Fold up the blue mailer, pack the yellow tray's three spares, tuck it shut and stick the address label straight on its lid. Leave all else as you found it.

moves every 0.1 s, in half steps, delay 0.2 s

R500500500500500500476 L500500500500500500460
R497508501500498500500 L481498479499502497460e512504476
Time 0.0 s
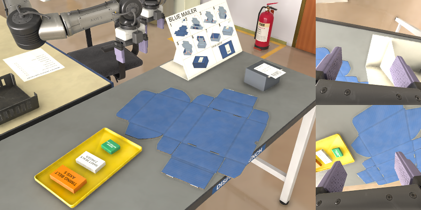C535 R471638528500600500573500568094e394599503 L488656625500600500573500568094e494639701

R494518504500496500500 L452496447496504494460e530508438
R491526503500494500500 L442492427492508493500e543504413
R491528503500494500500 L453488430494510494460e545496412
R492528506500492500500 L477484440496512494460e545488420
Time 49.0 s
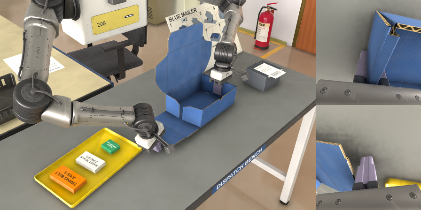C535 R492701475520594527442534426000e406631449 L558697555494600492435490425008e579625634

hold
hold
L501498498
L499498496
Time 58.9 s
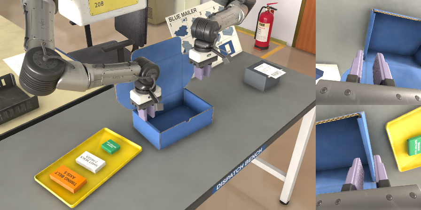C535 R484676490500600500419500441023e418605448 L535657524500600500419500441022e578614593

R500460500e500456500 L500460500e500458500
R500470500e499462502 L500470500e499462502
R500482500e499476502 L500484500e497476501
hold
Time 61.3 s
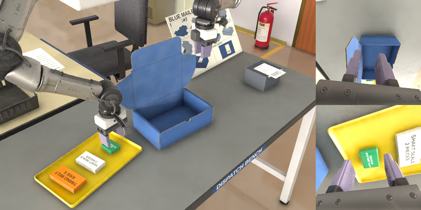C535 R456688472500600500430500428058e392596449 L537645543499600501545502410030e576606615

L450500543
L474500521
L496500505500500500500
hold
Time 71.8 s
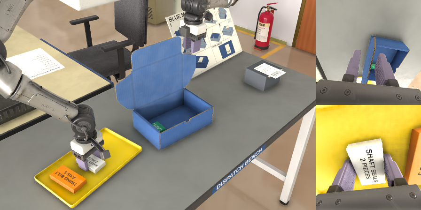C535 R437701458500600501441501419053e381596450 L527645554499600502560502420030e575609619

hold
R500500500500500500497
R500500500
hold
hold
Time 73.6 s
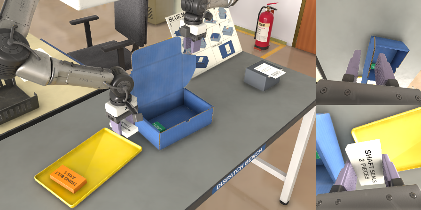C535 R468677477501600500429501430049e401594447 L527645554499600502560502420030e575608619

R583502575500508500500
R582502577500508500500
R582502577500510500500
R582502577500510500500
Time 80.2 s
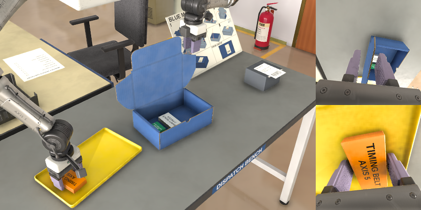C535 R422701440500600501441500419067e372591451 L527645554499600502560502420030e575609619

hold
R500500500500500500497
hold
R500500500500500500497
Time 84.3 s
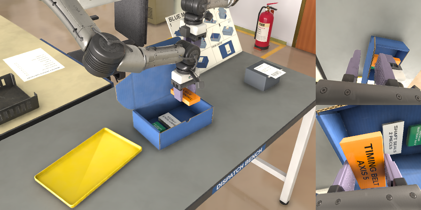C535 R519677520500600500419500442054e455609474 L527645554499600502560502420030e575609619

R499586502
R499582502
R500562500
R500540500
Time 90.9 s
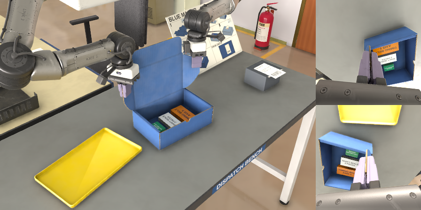C535 R467659497502600497408503538002e400604451 L532659544502600497507497400002e575609614

R533502494505434504500 L494502467505564504500
R533504496507438504500 L493504468506564506500
R534506498511438504500 L491506468508564509500
R534506498513438504500 L491506468509562511500
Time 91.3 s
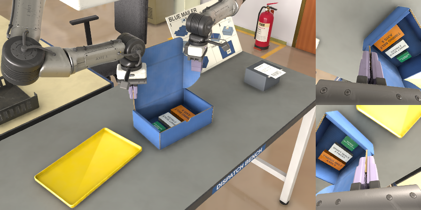C535 R474659496500600501400500491002e408599449 L531659537499600500460500408002e576608605

R532508498517444506500 L493510470512556514500
R528512497523452507500 L495514471515548518500
R526520490530462512500 L500520473522536524500
R524524485537474516500 L507524473529524528500
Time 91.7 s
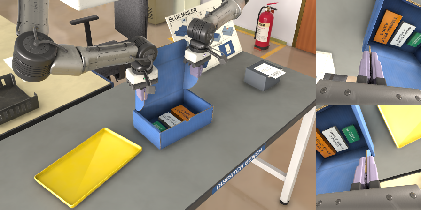C535 R481661495493599509414499450002e416596449 L529660530493599509425501434002e576607595

R522532478539488523500 L515532473537514529500
R518538476542496526500 L516538476539506529500
R515540480542498526500 L514540482541502528500
R512540483538498525500 L513540485539502527500
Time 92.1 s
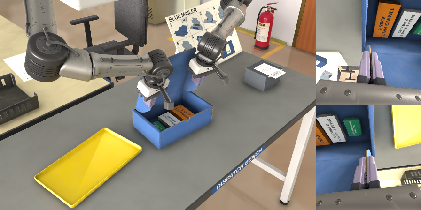C535 R486666492477592531425504434002e423598452 L530666524477593531414496449002e572608584

R509540486534500524500e550532535 L510538489536502524500
R506536489529500520528 L509534492531500521500
R505520491517500512500 L505520497519500512500
R504504493 L502508501
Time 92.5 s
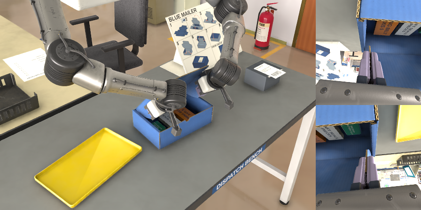C535 R489674489460573555424507436002e433606459 L533674520460574555415493448002e564613572

R504496495
R506490494 L498500499500502500500
R519470473
R535446450
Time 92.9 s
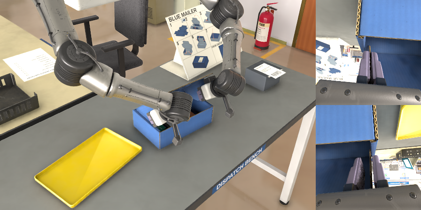C535 R490676487456567561423508436023e437608462 L534676520456567560416492447002e561615568

R546432437
R544434441500500500470
R538442455498500499500
R532450472496502499500e522462497 L499500502
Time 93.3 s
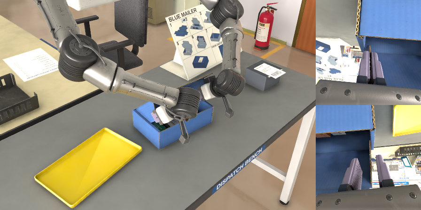C535 R496666479457567560423508436030e442603461 L534676520457567560415492447002e561615568

R530452493491502495500
R529450507485504493500
R534444526478506491500
R538436539474508490500
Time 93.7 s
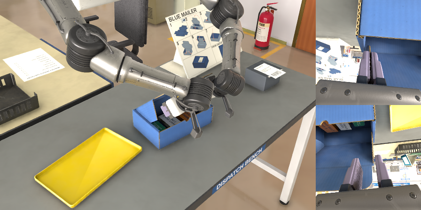C535 R503655472458570559423507437023e447595460 L534676520457567560415492447002e561615568

R540438545475508488500
R536450539476506488500
R534470538482504490500e515472500
R533486540486504491500e523480507
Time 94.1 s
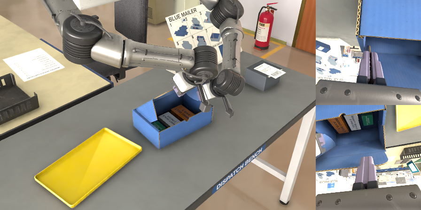C535 R511642479467582547420502440000e446587456 L534676520457567560415492447002e561615568

R533502542489502494500e529494516
R531512541491500495500e527504519
R521512528495500496500e521502513
R508506509e507500504
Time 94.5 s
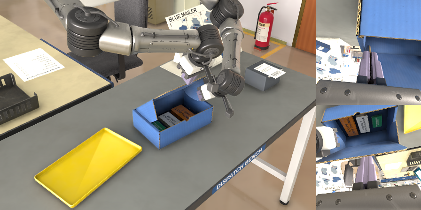C535 R518638487473589538419500442000e451583458 L534676520457567560415492447002e561615568

hold
hold
R498504506
R495510509 L500500500502500501528
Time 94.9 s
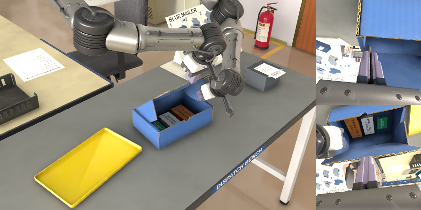C535 R521640491475590536419500442000e453584460 L534676520457567560415492448002e561615568

R492512512 L501498498
R492512512500502500500 L501496496
L502494494
L504490493
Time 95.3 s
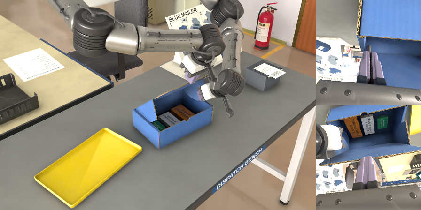C535 R520642492475590536419500442000e453585460 L534676520457567560415493447005e561615568

L518472476e509466473
L532454460e511450459
L539454464e510454468
L535472490e514466488
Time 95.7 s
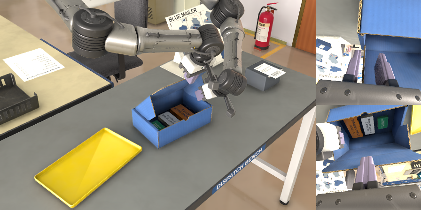C535 R520642493475590536418500442000e453585459 L535675518457567561415493448030e561612565

L544484519e525474512
L558488535501498498470e534480532
L553488538500494494500
L534490532500486485500
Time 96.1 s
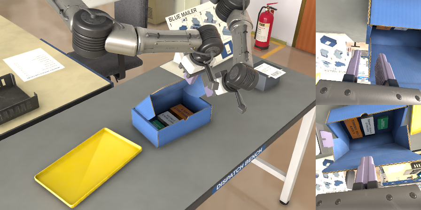C535 R519642493475590536418500442000e453585460 L544666514457567561415493448030e565604562

R499502502 L516486528502472473500
L507482532503460463500
L502480532503454457500
L502480532504452455500
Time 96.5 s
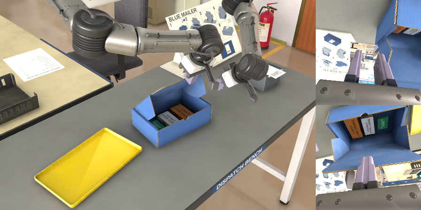C535 R519642493475590536418500442000e453585459 L552664521458571556421502439022e572601571

L502480532503452457500
L500484534505452459500
L488490536502452463500e521478553
L476496541498450466500
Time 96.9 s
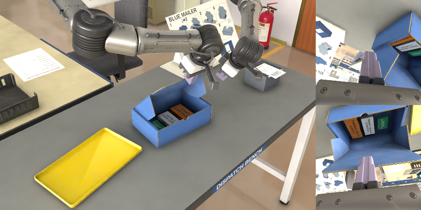C535 R519642493475590536418500442000e453585459 L552660528465582545450524417000e579596584

L466502548495446469500
L458508552493444470500
L456510553493442470500
L456510553493442470500
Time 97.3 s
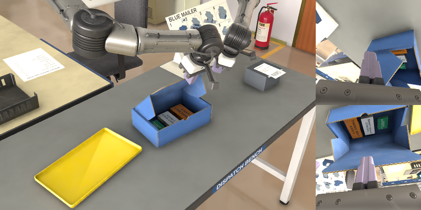C535 R519642493475590536418500442000e453585459 L548658536473591532491531405000e582593597

L457508549492446472500
L458508545492450474500
L457510530492460479500
L451512514494472486500
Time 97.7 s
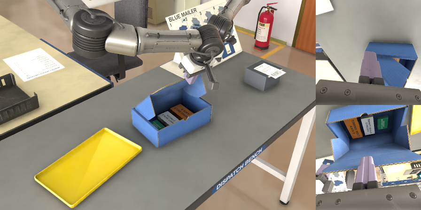C535 R519642493475590536418500442000e453585459 L539660547484597518535522409000e583594609

L440516491495484490500
L426518474494494492500
L414522462494498494500e472550424
L409524458493500496500e464554417
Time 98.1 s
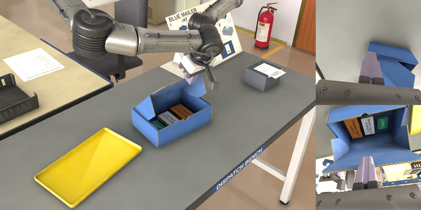C535 R519642493475590536418500442000e453585459 L530662551492599510556513418000e581599609

L405526457491500495500e454558416
L406526459491500495500
L419528463493500496500
L439534468495500496500
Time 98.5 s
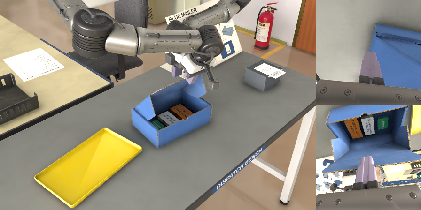C535 R520642493475590536418500442000e453585460 L510668542497600504558505419000e573610593

L457546471
L468558475
L482560477
L492550480
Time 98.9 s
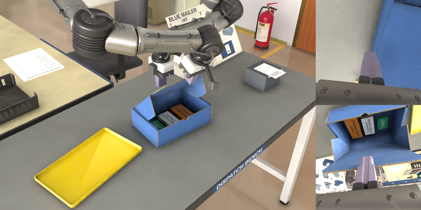C535 R519642493475590536418500442000e453585460 L496675535500600500558501419000e563620581

L502528482
L507510483
L508500488
L507500492
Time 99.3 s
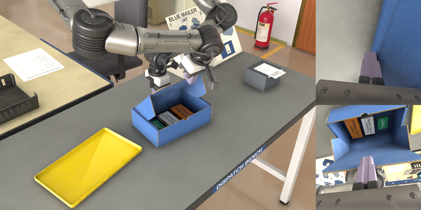C535 R519642493475590536418500442000e453585460 L494685530500600501558501418000e558624579

hold
hold
R504514493505500504500
R512524483510500507500
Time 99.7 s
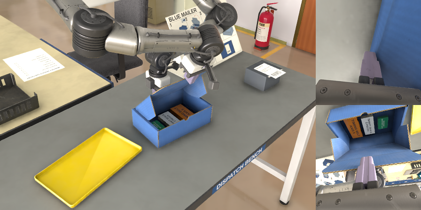C535 R520642493475590536418500442000e453585460 L494685529499600501558501418000e558624578

R516536478514500509500
R516546478514500509500
R515564480513498511500
R514582483511498510500
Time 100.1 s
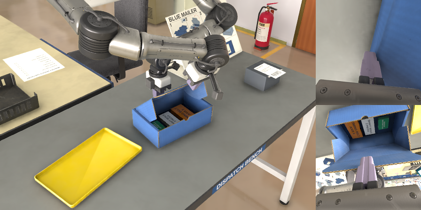C535 R522647489471586543418501442000e456588463 L494685529499600501558501418000e558624578

R503598497
R492600512500500500500
R488560517
R491510514e490500491 L503500497500500500500
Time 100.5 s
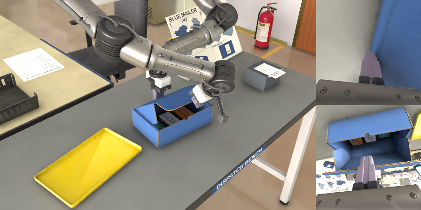C535 R525662485466581548419500442000e464596474 L494685529499600501558501418000e558624578

R488496519 L503498499510500507500
R477508532 L502498501522500516500
R476524534 L500496500525500519500
R484528524 L500496500524500518500
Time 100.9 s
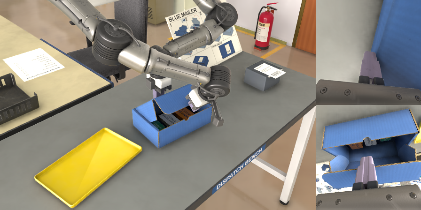C535 R523666489467582547419500442000e463599474 L494685529496600506558508419000e558624578

R488526519 L503498499518500514500
R486522518 L503500499517500512500
R486522517 L503500499516500509500
R489520513 L503500499517500512500
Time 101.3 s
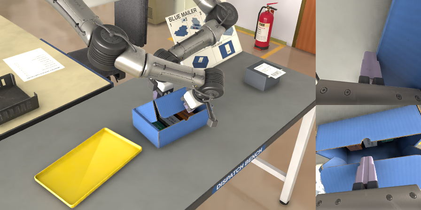C535 R520671493467582547419500442000e459602473 L494684530485597521555526421000e558623576

R493520510 L502498501519500512500
R496522507 L502498501520500515500
R499522502 L500498500522500516500
R503520499 L503498499522500516500
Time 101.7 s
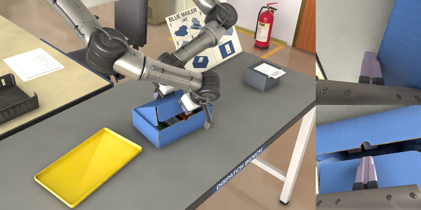C535 R518675495467582547419500442000e458605473 L494684530479593530553537424000e557623575

R504518495 L503500499522500516500
R507514490 L503500499522500516500
R516494476 L500498500522500516500
R524476466 L500498500522498516500
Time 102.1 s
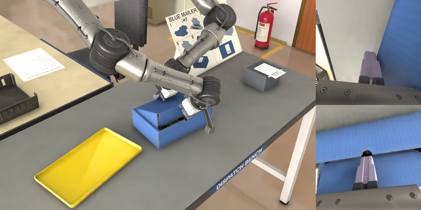C535 R519679494467582547419500442000e460607477 L494683530469584544548554431000e556623573

R519478475 L502498501524500516500
R507490490 L502500501524500516500
L500500500517500512500
hold
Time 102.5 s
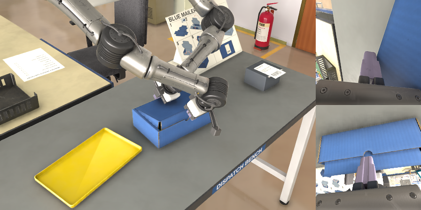C535 R522676489467582547419500442000e464605480 L494683530461574554543567439000e553624571

hold
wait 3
R501500498
hold
R501500498
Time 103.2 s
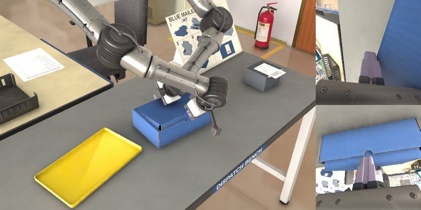C535 R523676489467582547419500442000e464604480 L494682530458569559540572444000e552625570

hold
hold
R486492491496502492500e467490458 L509482511480500485500e534480517
R473484485494506486500 L519462519459500470500
R466480481493508481500 L525450521450500465500
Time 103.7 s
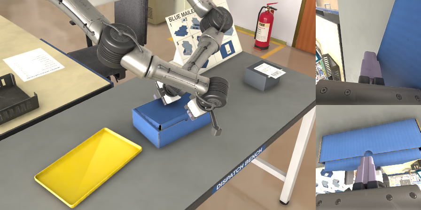C535 R523676489467582547419500442000e465604480 L494682530458569559540572444000e552625570

R466482487492506479500 L523452520454500468500
R456490494488506471500 L531460522466500476500
R445498501485508462500 L543470522480500485500
R430504507482508450500 L563480525493500496500
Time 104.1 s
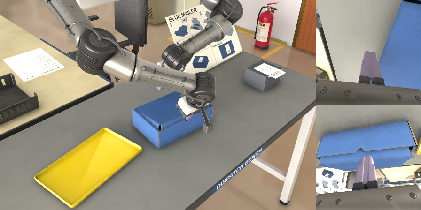C535 R517673486479588544417508445000e450602465 L498674534477592533553540425000e564617578

R424504513480508445500e357496450 L583484531503500503540
R432504516482508450500 L596490533511500506540
R447506514488506460500 L603492531511500506540
R468518509492502474500 L607496528509498505540
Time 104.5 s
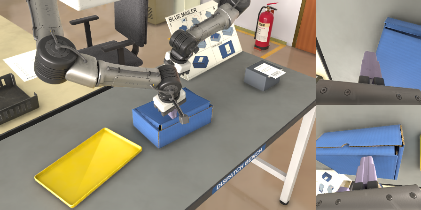C535 R505673486508594533419525447000e423601453 L508669538482595524555530422000e572611589

R484530505496500486500 L607498528507498504540
R497536503 L607500526505498504540
R500538500 L607500526505498504540
R500534500500500500500 L607500528507498504540
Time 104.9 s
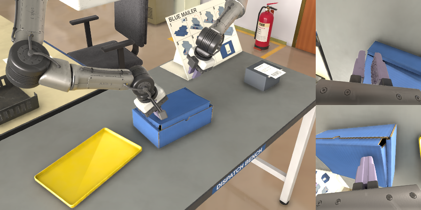C535 R495676489533591524426541447000e409604452 L533667545478592531554538425020e579602601

R499530502 L607498528507498504532e513468531
R499518502 L605498527505498504500e511470525
L605500527505498504500
L607500528507498504500
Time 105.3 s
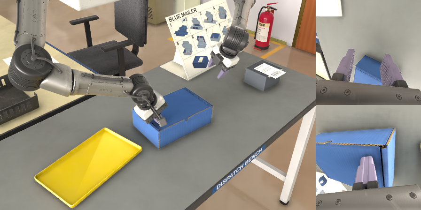C535 R495683488534591524426541447000e409607453 L555667551474590534554543428056e582596610

L607500528507498504500
L607498528505498504500
L605500527506498502500
L605498527506498502500
